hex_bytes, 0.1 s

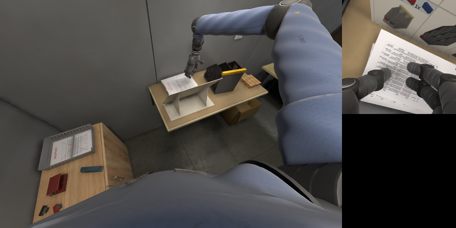R 170 636 833, -5 100 -5, -73 -8 -68, 26, tips 0 -25 177, 15 24 178, -15 24 178. Base. Head -5 56. Camera 1730, 0 83 55, 100 0 0

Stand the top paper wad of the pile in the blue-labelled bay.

7EB6E38987E9801926D40800800800800800800800800800800800800800800
